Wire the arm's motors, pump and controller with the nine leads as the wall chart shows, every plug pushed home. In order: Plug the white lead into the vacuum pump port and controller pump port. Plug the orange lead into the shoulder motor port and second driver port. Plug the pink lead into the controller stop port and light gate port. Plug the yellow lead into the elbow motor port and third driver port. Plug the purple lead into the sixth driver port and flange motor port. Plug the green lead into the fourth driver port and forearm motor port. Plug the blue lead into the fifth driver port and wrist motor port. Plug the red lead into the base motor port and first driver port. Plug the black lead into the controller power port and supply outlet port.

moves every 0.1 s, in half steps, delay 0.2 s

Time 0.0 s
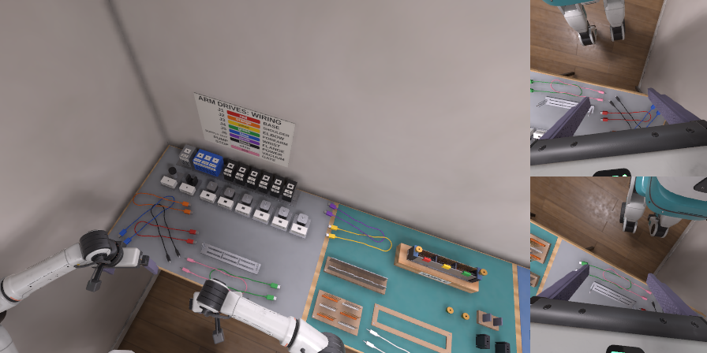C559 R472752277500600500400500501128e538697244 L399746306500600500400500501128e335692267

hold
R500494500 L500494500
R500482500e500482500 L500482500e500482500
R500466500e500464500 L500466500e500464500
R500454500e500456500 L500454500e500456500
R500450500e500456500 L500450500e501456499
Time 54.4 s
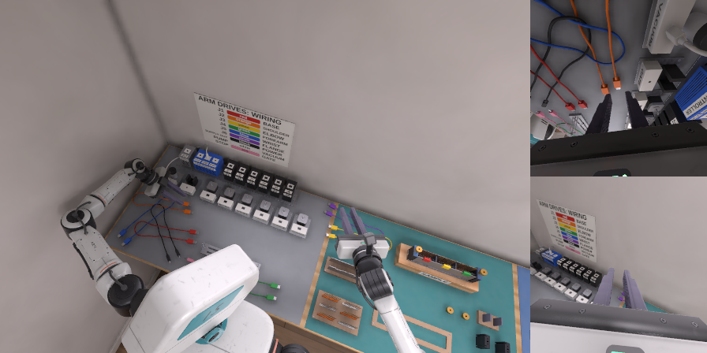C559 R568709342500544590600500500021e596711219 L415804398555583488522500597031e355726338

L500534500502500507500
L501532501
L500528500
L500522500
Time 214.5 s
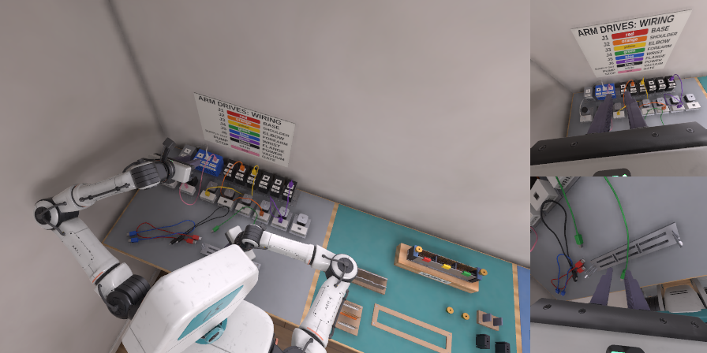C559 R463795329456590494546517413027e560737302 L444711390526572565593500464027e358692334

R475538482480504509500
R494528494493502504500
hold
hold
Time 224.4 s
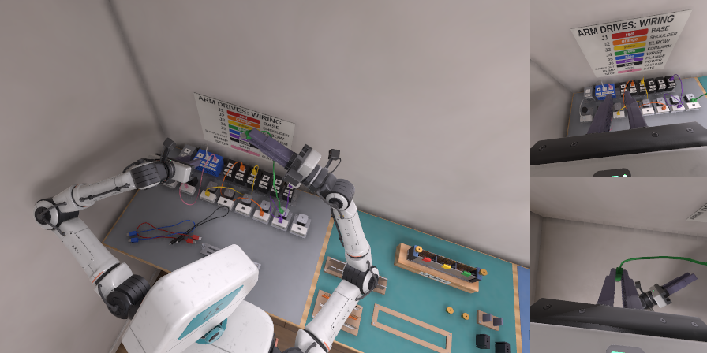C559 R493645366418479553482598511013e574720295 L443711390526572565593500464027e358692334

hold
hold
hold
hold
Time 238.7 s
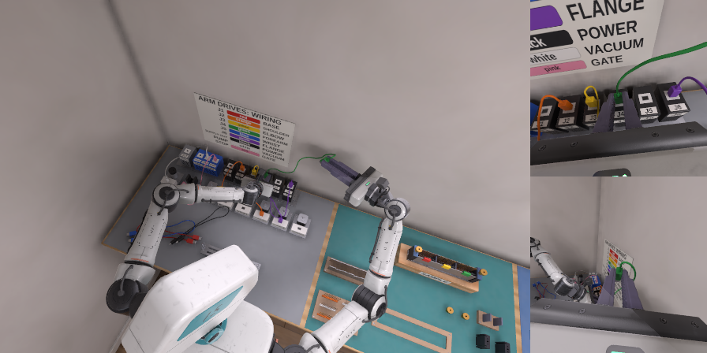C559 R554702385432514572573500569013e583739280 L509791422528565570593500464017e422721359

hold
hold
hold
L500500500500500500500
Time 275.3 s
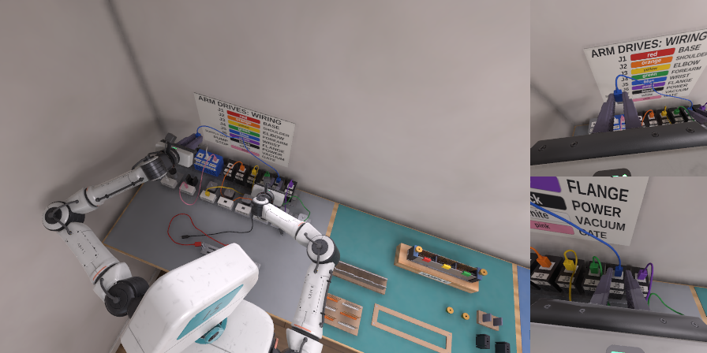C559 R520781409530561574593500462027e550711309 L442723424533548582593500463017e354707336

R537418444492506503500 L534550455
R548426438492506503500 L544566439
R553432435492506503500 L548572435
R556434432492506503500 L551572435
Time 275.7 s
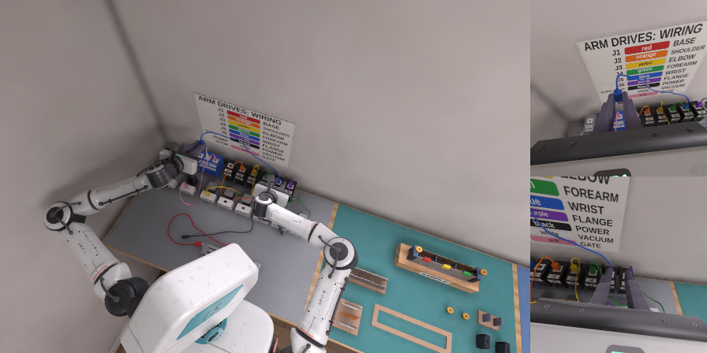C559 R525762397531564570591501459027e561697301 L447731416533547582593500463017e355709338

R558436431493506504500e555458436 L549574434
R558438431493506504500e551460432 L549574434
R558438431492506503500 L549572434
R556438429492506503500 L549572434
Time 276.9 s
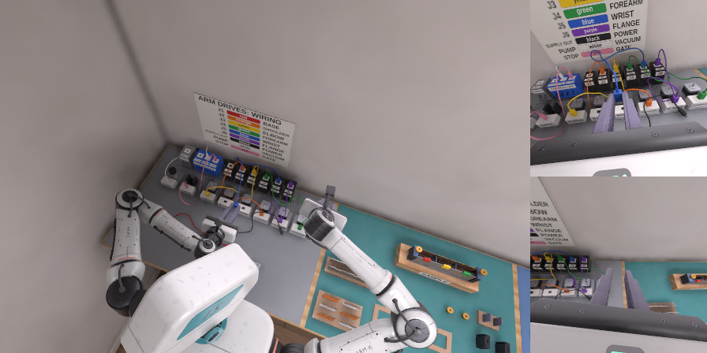C559 R563719349532577556586501449027e588683255 L479783374532547582593500463017e395734357

R533464462 L513562553
R521478478 L515530572
R510492490 L510510559
L507500537
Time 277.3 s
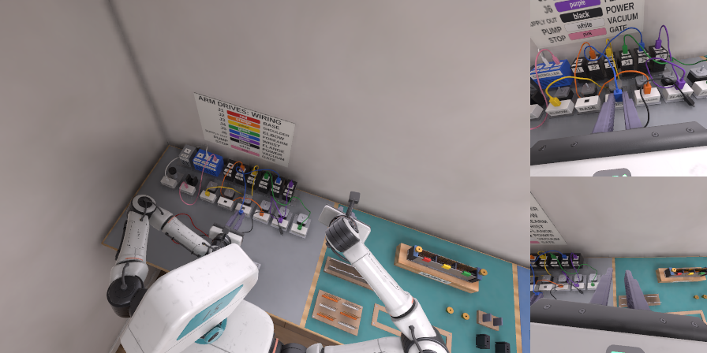C559 R569711340532578554585501448027e590684247 L482797381532547582593500463017e396738356

R500498500 L503498517
hold
hold
hold
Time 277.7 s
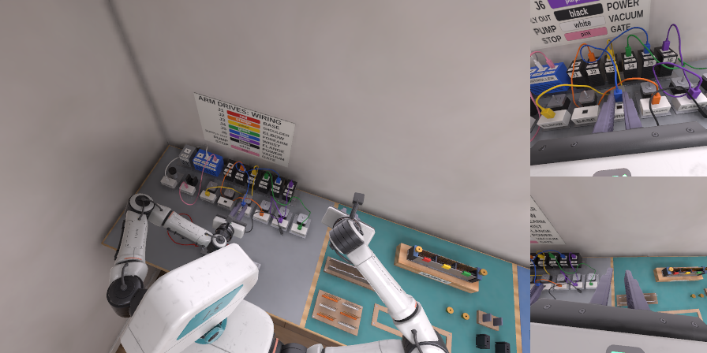C559 R570710339533578553585500448027e590684247 L483798388533548582593500463017e395737357

L497502500
L494506500500498500500
L494510500
L497510500
L500510500
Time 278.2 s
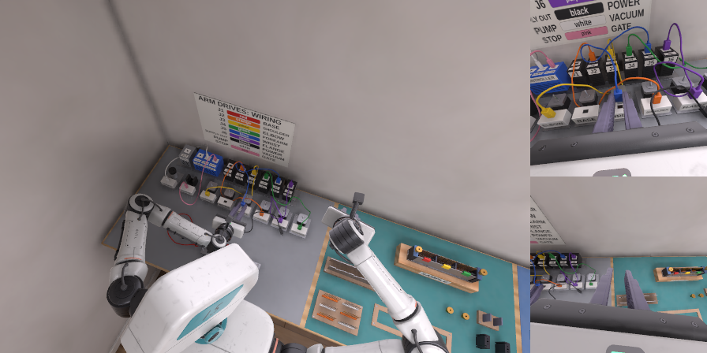C559 R570710339533578553585500447027e590683247 L482799388532548582593500464017e395737356

L501512499
L501512499
L500512500
L499512501
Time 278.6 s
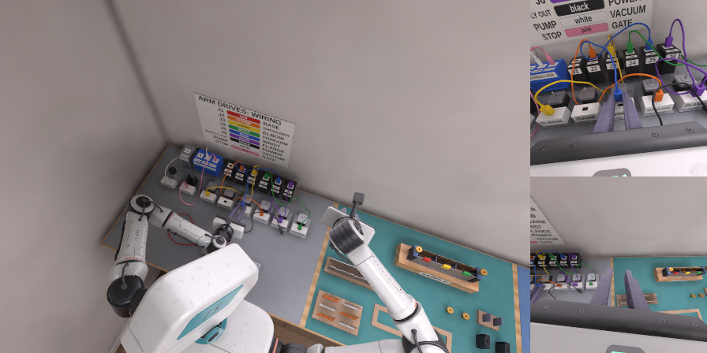C559 R570710339533578553585500447027e590683247 L482801388532548582593500464017e396739356

L500510500
L500512500
L500516500
L500518500
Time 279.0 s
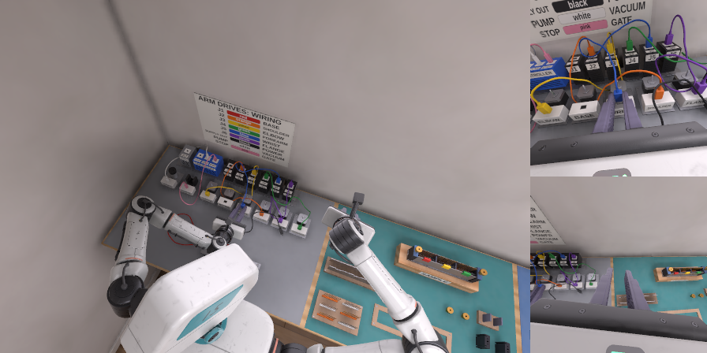C559 R570710339533578553585500447027e590683247 L482803388532547582593500464017e396740356

L497518500
L499522501
L499526501
L499530501
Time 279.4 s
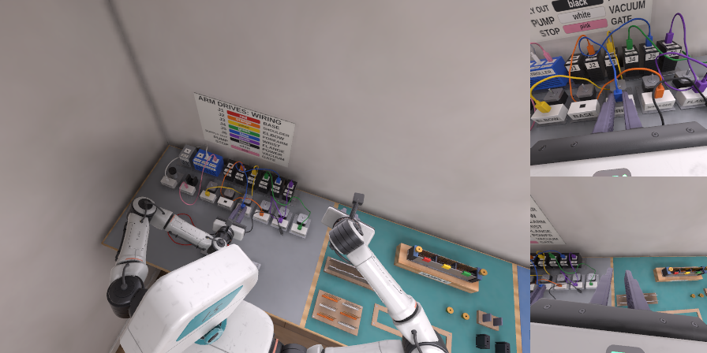C559 R570710339533578554585500447027e590683247 L482804388532546583593500464017e396741355

L499528501
L497532500
L497536500
L497542500
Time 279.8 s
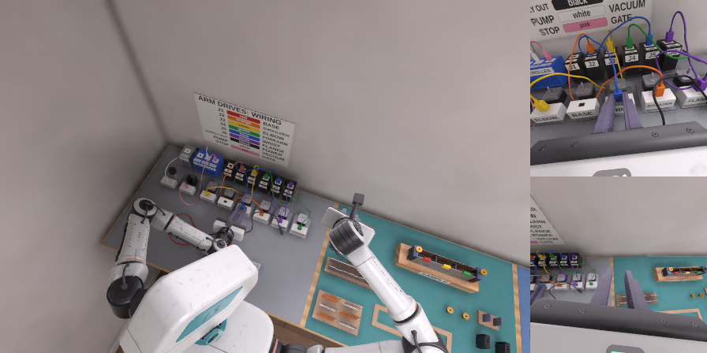C559 R570710339533578554585500447027e590683247 L482805388533545583593500464017e397742355

L497546500
L500502503497500500500
hold
hold
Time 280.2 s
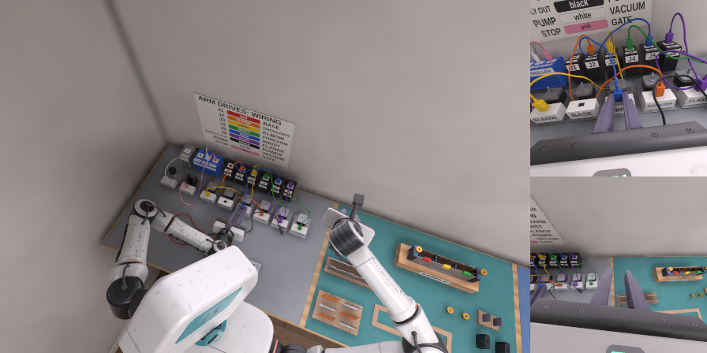C559 R570710339533578554585500447027e590684247 L482805389533542584593500464017e397743355

hold
R500500500
hold
L501500501500500500510
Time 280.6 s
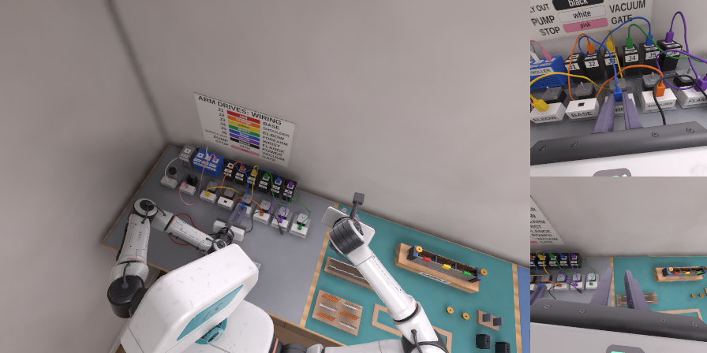C559 R570710339533578553585500447027e590684247 L482805389533544584593499464017e397743355

hold
hold
hold
hold
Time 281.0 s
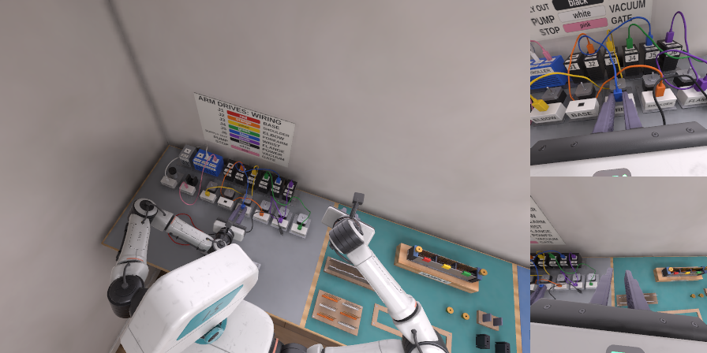C559 R570710339533578553585500447027e590684247 L482805389533544584593499464027e397743355

hold
L497492494
L493478485
L488456475
L485432466
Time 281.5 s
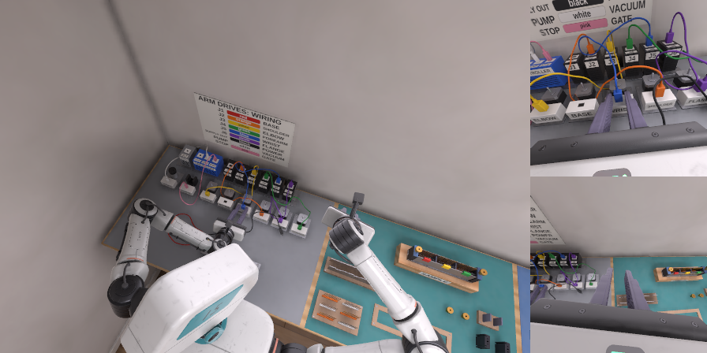C559 R570710340533578553585500447027e590684247 L482804388533544584593499464027e396742355

L485412469
L488404478e486452509
L493400490501500501533e489446509
L494400503e489444506
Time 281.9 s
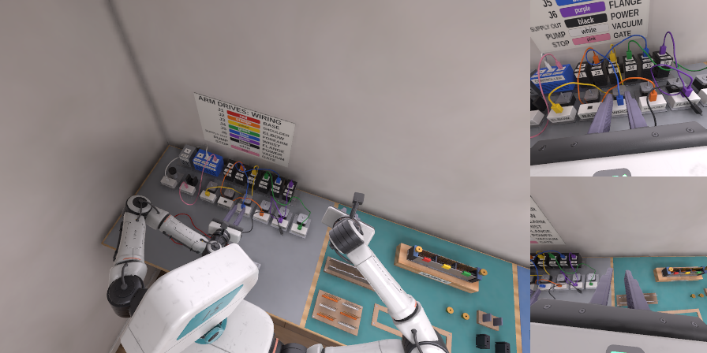C559 R570710339533578553585500447027e590683247 L479788381533544583593499463027e392734356

L496400510
L497400511
L496398513
L498398514
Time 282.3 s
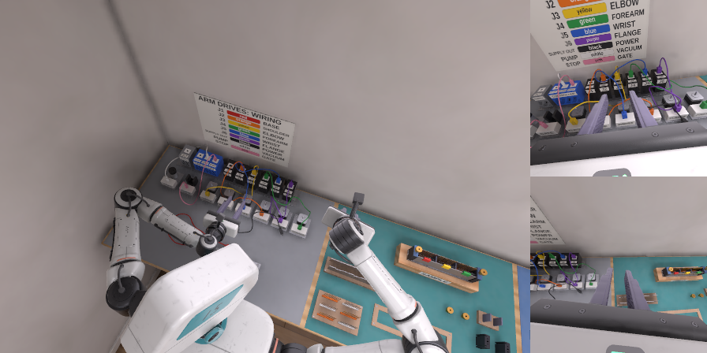C559 R570710339533578553585500447027e590684247 L478766382533544584593500463060e388722357

L498400514
L498400514
L498400514
L498400514
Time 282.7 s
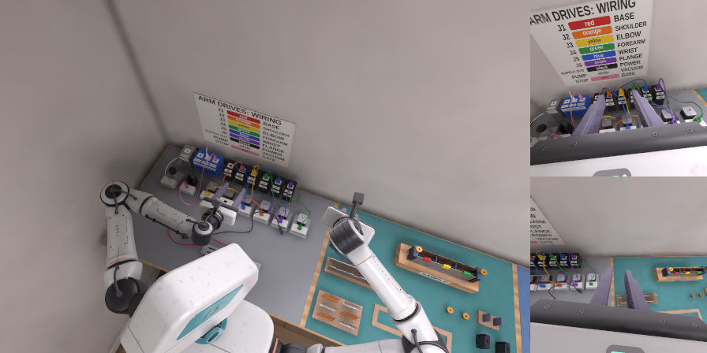C559 R570710339533578553585500447027e590684247 L477744385533544584593500463060e385710356

L498400514
L496400516e494450486
L498404514
L497410511
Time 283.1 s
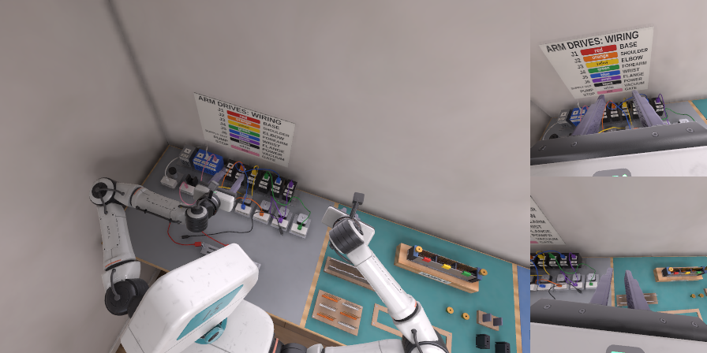C559 R570710340533578553585500447027e590684247 L476719388533544584593500464060e383700353

L499428510
L499454507
L499476504
hold
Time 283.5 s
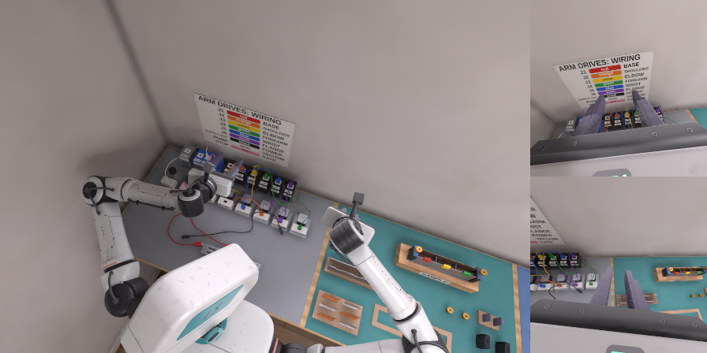C559 R570710339533578553585500447027e590684247 L476703390533544583593500463060e384693352

hold
L500500500
hold
L499502501494498500472
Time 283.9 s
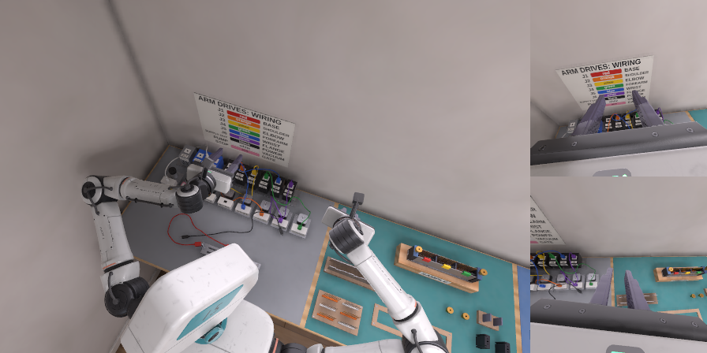C559 R570710339533578553585500447027e590684247 L476702390533544584593500463060e384693351

L497504500489496503500
L496504499479492505500
L496508496468486508500
L494510494462484511500
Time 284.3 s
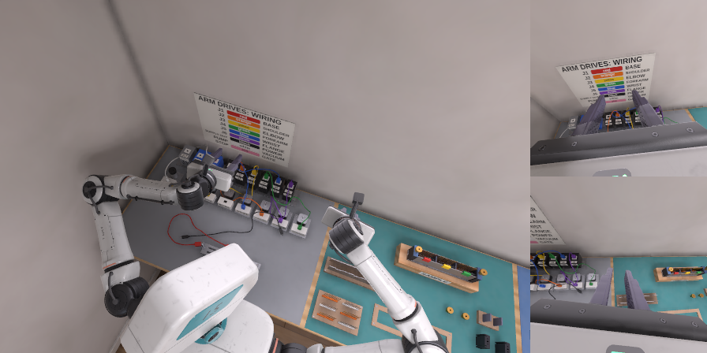C559 R570710339533578553585500447027e590684247 L475703390528555579595498468048e386691352

L496508493464484512500e545468499
L496506493471486511500e535464492
L497504494480490506500e520472491
L499502499490496502500
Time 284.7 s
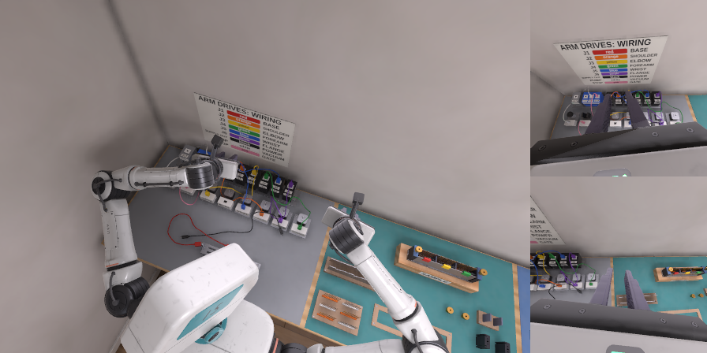C559 R570710340533578553585500447027e590683247 L474704389515573566598500478032e395684351

hold
L500500500500500500500
hold
hold
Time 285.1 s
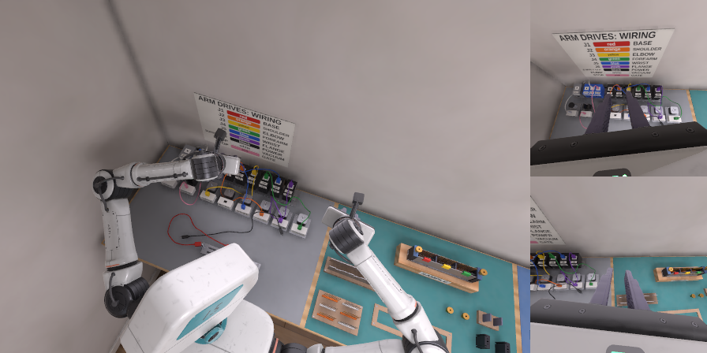C559 R570710340533578553585500447027e590683247 L474705389513577563598500480032e396683351

B495500500
B483500500
B470500500
B463500500
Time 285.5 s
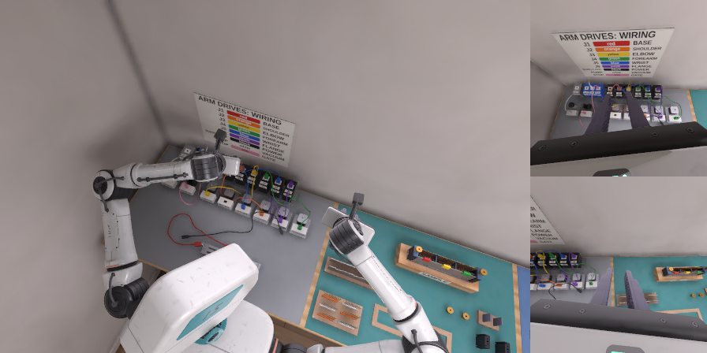C559 R569711338533578553585500447027e589683244 L474705387513577563598500480032e395683348

B468500500
B483500499
B497500495
B502500487
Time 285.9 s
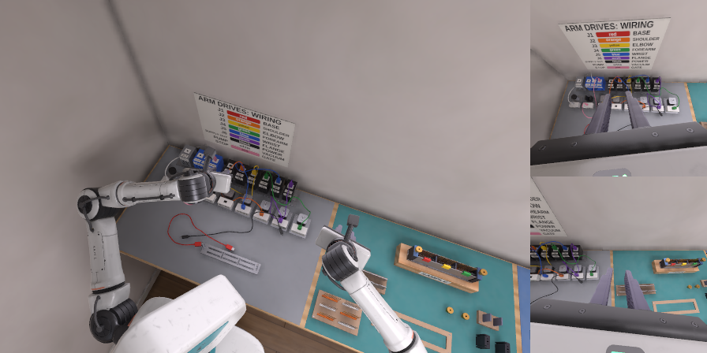C559 R564710323533577554585500447027e584683232 L468704373513576564598500480032e391683336

B502500476
R500498494 B501500464
L501498496 B500500454
R503500500 B499500445
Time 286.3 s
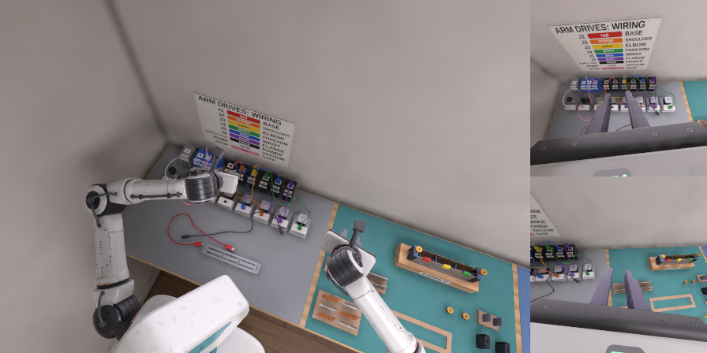C559 R570710317537578551581500442027e584683224 L478704373518576562596500473032e398683341

R501500499 L503500500 B500500438
B500500432
R501500499 B500500427
B500500424
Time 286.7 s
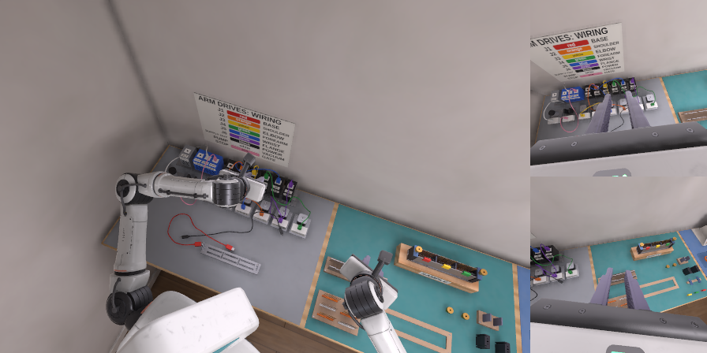C559 R584710294545578543569500428027e580684199 L504704366529577558590500456032e419683349

B500500423
B500500424
L500500500 B500500426
B500500429
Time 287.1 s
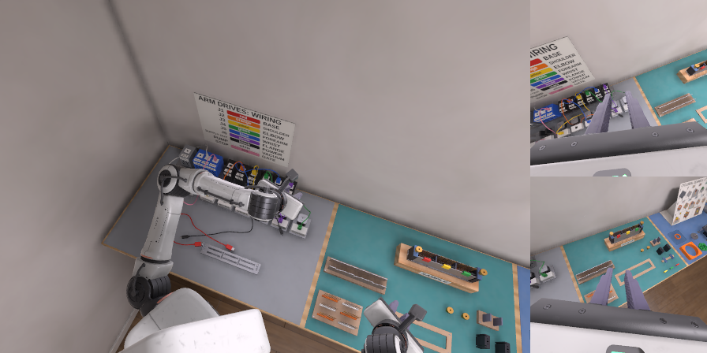C559 R595710258555578530548500412027e568684171 L537704349543577548575500434032e447682354

B500500434
B500500441
B500500449
R499500501 L499500501 B500500459
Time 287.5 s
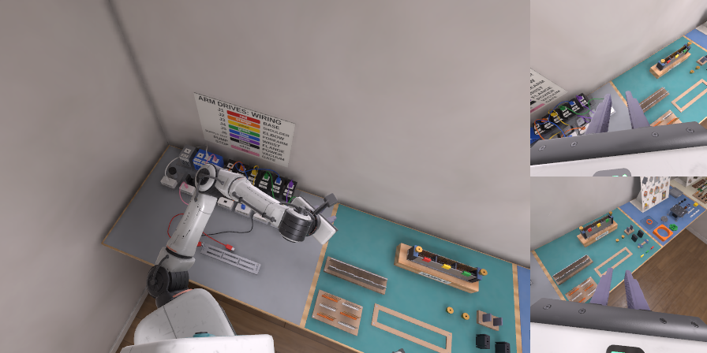C559 R597710233559578520532500405027e553684149 L556704333550577540562500422032e472682353

B500500469
R500500503 B500500480
L499500501 B499500491
R500500503 L497500503 B494500498
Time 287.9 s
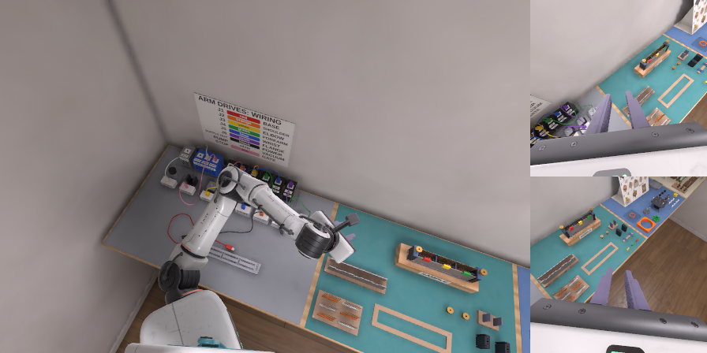C559 R596710219561578514522500402027e544684140 L565704322554576535554500416032e483683351

B483500501
R497498500 B470500501
B457500500
B447500500
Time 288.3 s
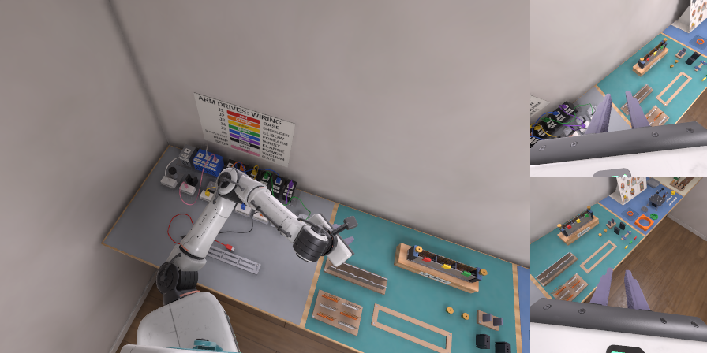C559 R591711217561578514522500402027e537683138 L559705320554577534554500416032e477683349

B441500500
B440500500
B441500500
B445500500
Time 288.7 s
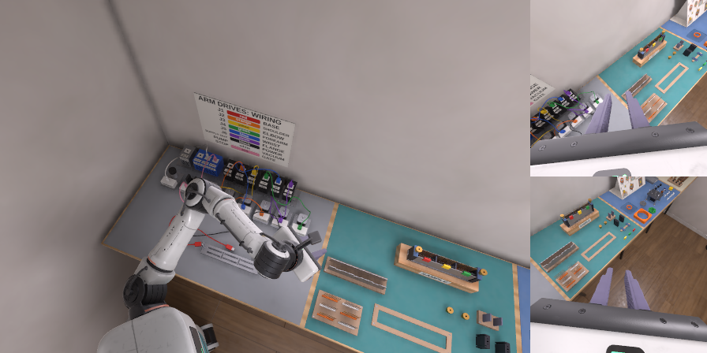C559 R567710207561578514522500402027e514683128 L535704310554576535554500416032e454683339

B453500500
B464500500
B477500501
B490500501
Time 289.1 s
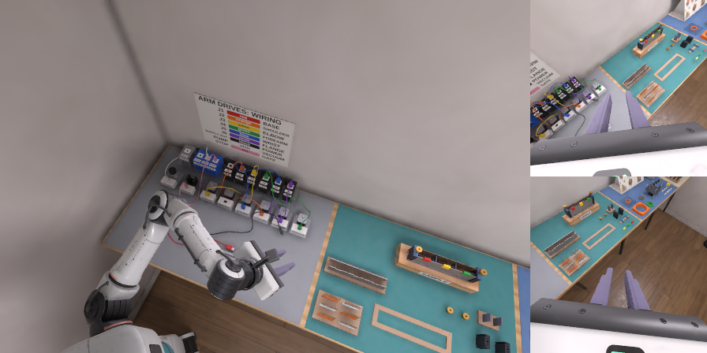C559 R547710199562578514522500402027e495683120 L515704302555576535554500416032e434683331

B499500505
B502500514
B501500526
L497500503 B499500537
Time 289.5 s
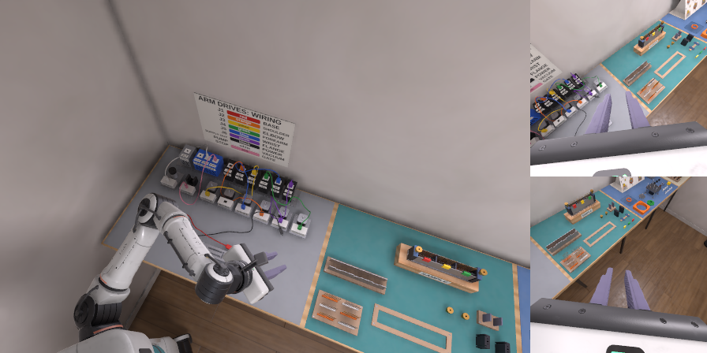C559 R546710201561578515524500403027e495683121 L512705303554576536556500417032e430683331

R497498503 B499500546
B499500555
B500500562
L499500501 B500500569
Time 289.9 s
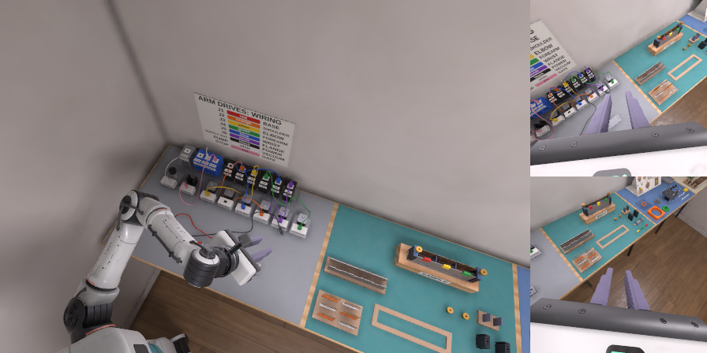C559 R546710220558578523537500407027e506683134 L499705317548576543566500425032e413683333

R499500501 B500500573
L497500500500498500500 B500500576
B500500578
R500500500 B500500578
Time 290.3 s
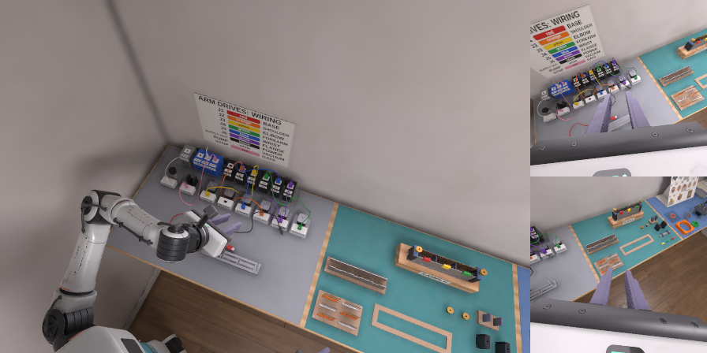C559 R539710256551578537559500419027e521683159 L469705338536576554583500445032e387683333

B500500575
B500500571
B500500567
B500500560
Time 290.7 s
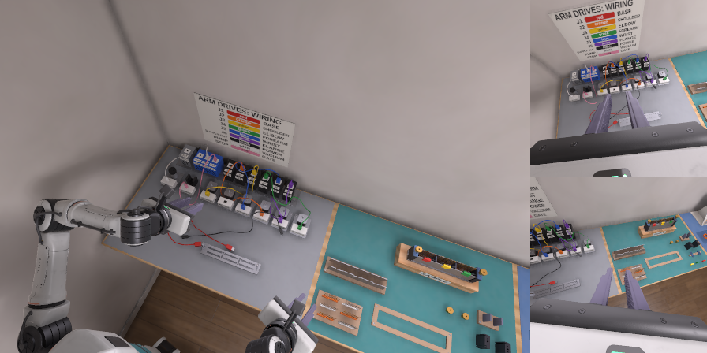C559 R528710283542578546574500432027e531683188 L443705349524576560593499463032e359683325

B500500552
R501500499 L503498500 B500500543
B500500533
L503500500 B500500522
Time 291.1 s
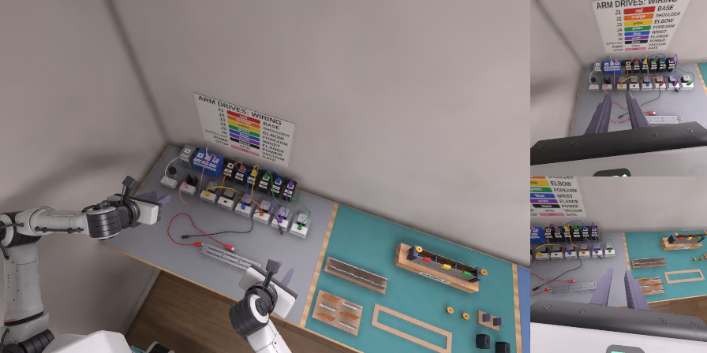C559 R515710302534578552584500445027e533683209 L420704353514576563598499478032e342683317

R501500499 B500500511
R503500497 L503500500 B504500503
B516500500
B531500500
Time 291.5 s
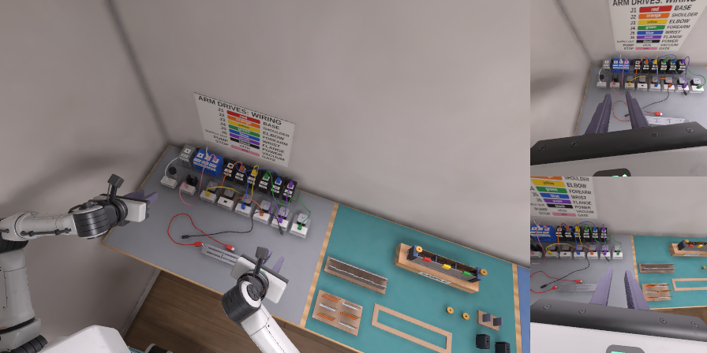C559 R511710307532578554586500449027e533683215 L415704354512576564598499483032e338683314

L502506507499502501500 B544500500
B553500500
B557500500
B556500500
